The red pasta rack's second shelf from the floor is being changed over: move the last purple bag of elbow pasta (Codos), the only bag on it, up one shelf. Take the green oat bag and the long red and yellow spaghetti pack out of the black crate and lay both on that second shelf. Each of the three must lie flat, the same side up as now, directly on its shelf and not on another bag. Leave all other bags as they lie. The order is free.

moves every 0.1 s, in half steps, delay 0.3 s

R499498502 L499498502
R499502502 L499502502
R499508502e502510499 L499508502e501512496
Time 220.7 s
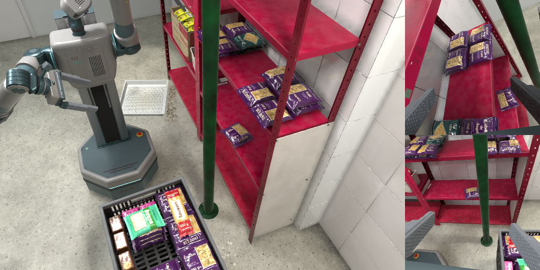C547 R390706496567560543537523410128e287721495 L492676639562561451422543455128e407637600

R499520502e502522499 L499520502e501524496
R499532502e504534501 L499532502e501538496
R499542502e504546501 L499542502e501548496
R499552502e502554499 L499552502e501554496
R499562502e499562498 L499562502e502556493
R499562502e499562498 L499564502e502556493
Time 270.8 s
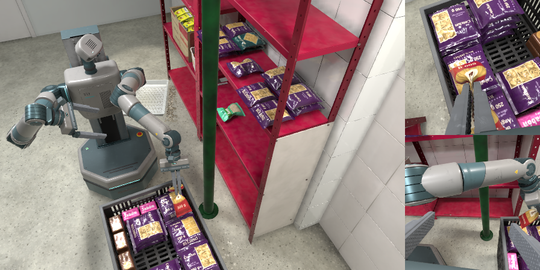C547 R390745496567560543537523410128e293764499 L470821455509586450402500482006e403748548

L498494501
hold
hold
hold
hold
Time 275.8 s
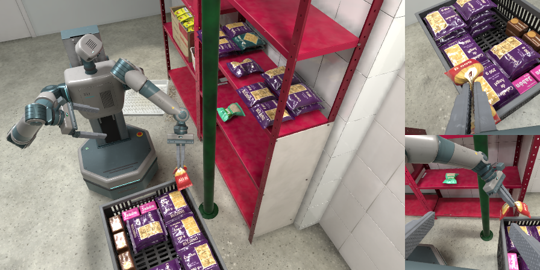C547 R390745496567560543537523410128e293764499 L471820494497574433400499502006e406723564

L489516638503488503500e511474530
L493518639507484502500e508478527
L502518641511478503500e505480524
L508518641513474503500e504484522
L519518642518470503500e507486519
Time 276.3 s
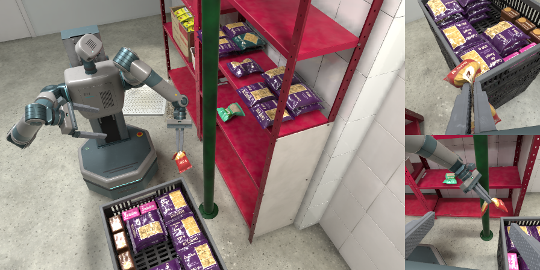C547 R390745496567560543537523410128e293764499 L468824523499573431400497499006e409714573

L527518642520466505500e511490516
L540516636520462505500e518492514
L551518629520458505500e527498509
L567518620520458505500e539504506
L579518611516456506500e553510504
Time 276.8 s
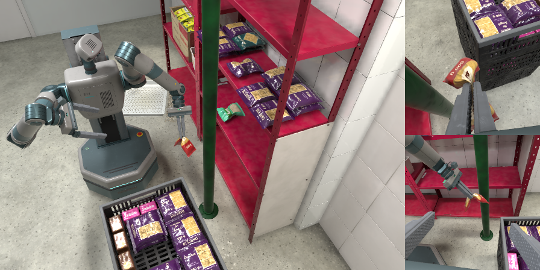C547 R390745496567560543537523410128e293764499 L472828553511580441403496477005e410710578

L595520600512454505505e568516504
L608520590509454502500e578522503
L620520579504454499500e583530500
L627518568501454496505e585536499
L632518556498454492500e580540496
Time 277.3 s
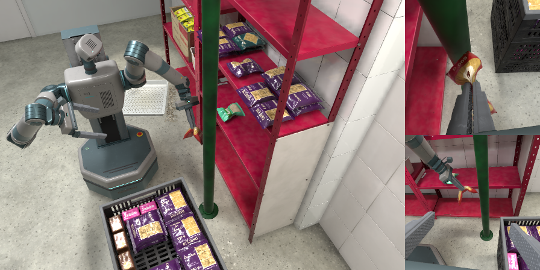C547 R390745496567560543537523410128e293764499 L487833576523587456415496448003e420710581

L634516549497454490500e576544495
L634514541495454489500e570548491
L633512535494454487500e563550488
L630510532494454487500e558554484
L628508528496454485500e551556482
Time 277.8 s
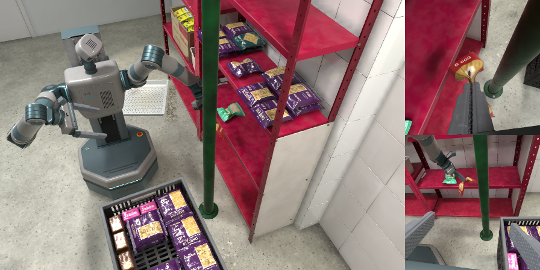C547 R390745497567560543537523410128e293764499 L515838589538586467437498423003e439717582

L626508527496454485500e548558480
L627510524496456485500e549560482
L629512522498456484500e552564485
L630516519498458484500e556568491
L627524514498464486500e560570498
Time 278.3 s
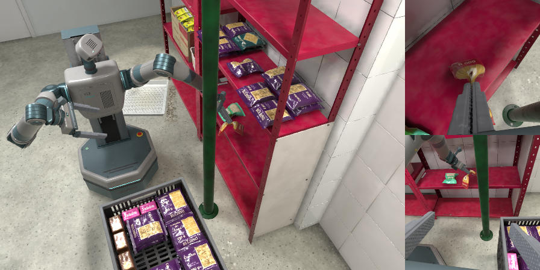C547 R390745496567560543537523410128e293764499 L543842596554581480466499406002e452727581

L617534509499472488500e566574504
L588552504500482492500e557584494
L558566500e545592481
L535578498e535602469
L524582497e528602467
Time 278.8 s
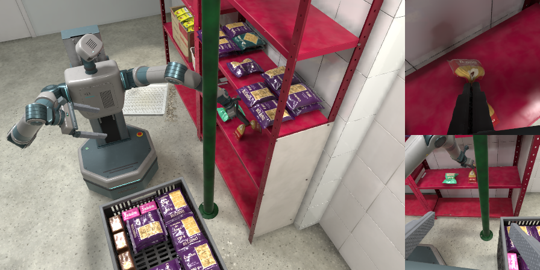C547 R390745497567560543537523410128e293764499 L570849600564577495492500400002e465739582

L518582497e523598471
L512576499e518590476
L506564500499500498500e514576482
L502550501e509558487
L498532501e506538492
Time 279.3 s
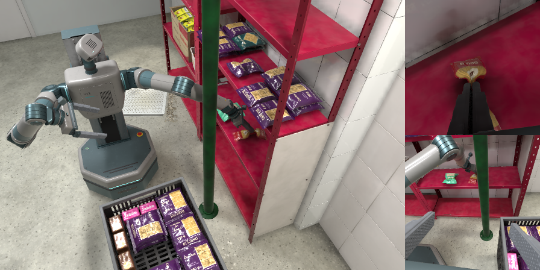C547 R390745497567560543537523410128e293764499 L578867599565576497495500400002e473758578

Le503522495
L498514499
hold
hold
hold
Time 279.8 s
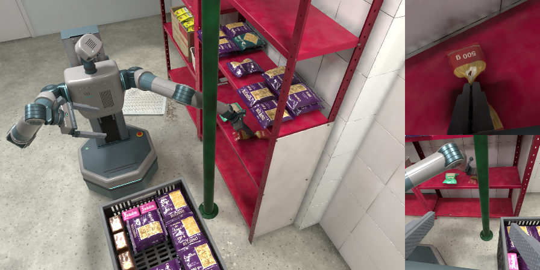C547 R390745497567560543537523410128e293764499 L578874599567575497495500400003e474769575

hold
hold
hold
hold
hold
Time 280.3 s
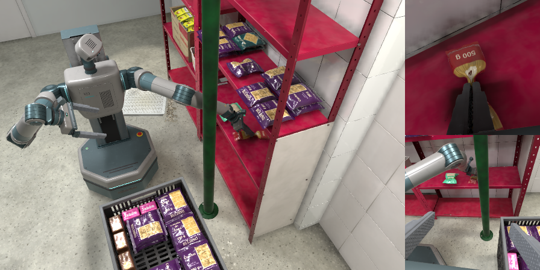C547 R390745497567560543537523410128e293764499 L578874599567575497495500400003e474769574

hold
hold
hold
hold
hold
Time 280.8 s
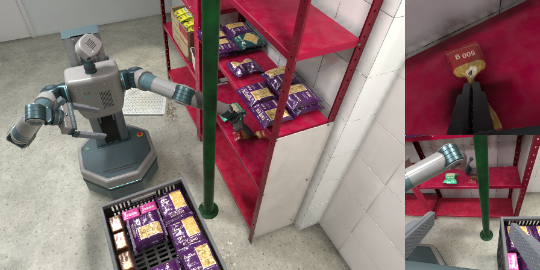C547 R390745496567560543537523410128e293764499 L578874599567575497495500400003e474769574

hold
hold
hold
hold
hold
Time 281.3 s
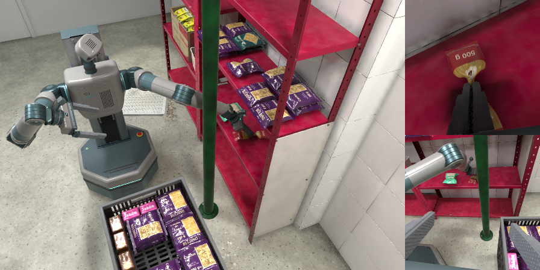C547 R390745496567560543537523410128e293764499 L578874599567575497495500400003e474769574

hold
hold
hold
hold
hold
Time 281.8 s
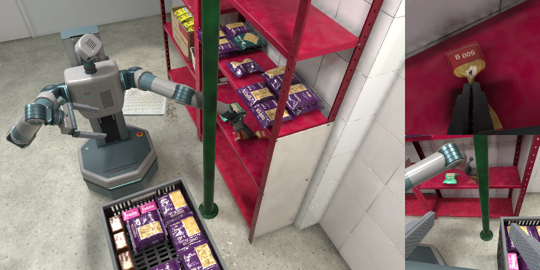C547 R390745496567560543537523410128e293764499 L578874599566575496495500400003e474769574

hold
hold
hold
hold
hold
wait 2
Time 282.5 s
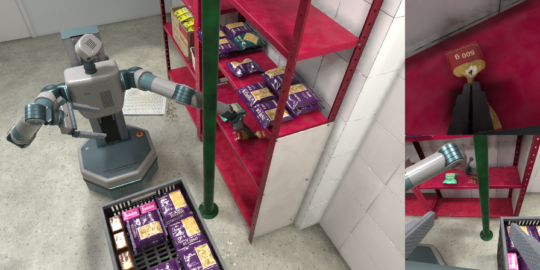C547 R390745496567560543537523410128e293764499 L578874599566575496495500400003e474769574

hold
L499510504501500502540
L499506504501500502540
L501502502501500502540
L498490501500500500540
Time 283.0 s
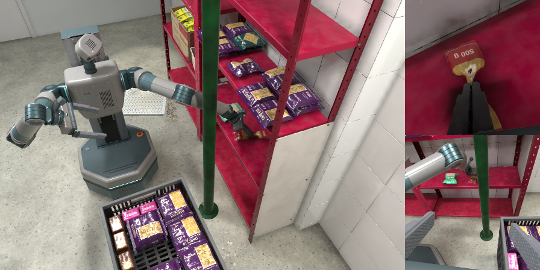C547 R390745496567560543537523410128e293764499 L578874599566575496495500400003e474769574

L490464501500500500540e493466506
L477440500500500500540e483442505
L455424502500500500533e465426493
L430422503e445428476
L402438505e427446456
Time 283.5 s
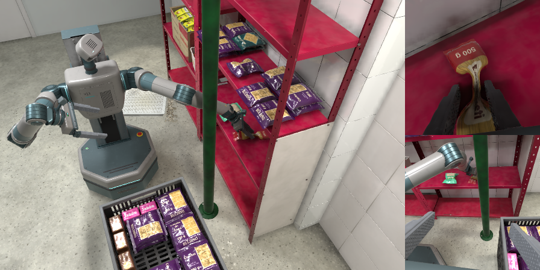C547 R390745497567560543537523410128e293764499 L578873599566575496495500400051e474768575

L381456506e415466441
L367470508e409478436
L363472507e406482439
L361474508e405484444
L365474509e407484451
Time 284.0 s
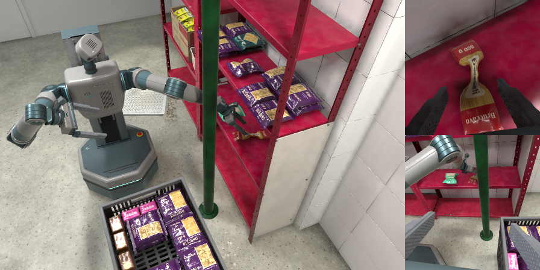C547 R390745497567560543537523410128e293764499 L563859600566575496494500400084e462754569

L384478508e418486461
L406484506e434490471
L443492504
L471496502
hold
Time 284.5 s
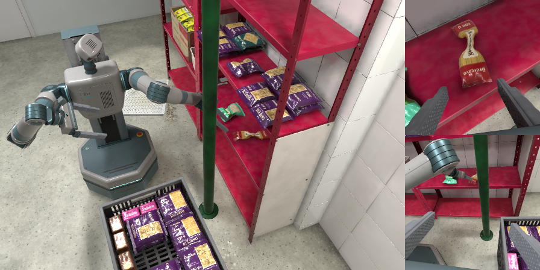C547 R390745496567560543537523410128e293764499 L534854601566575496494500400084e442751557

hold
hold
hold
hold
hold
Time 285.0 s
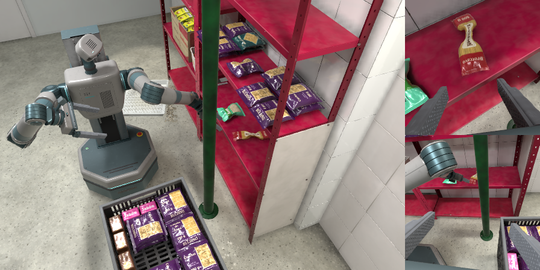C547 R390745497567560543537523410128e293764499 L527853602566575496495500400084e437750555

hold
hold
hold
hold
hold
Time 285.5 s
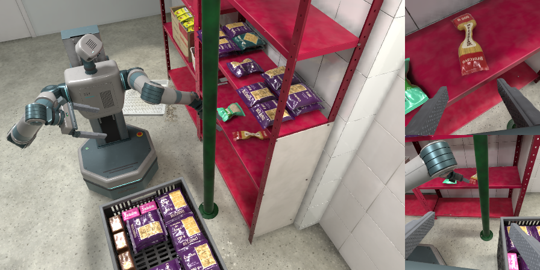C547 R390745496567560543537523410128e293764499 L527853602566575496495500400084e437750555

done
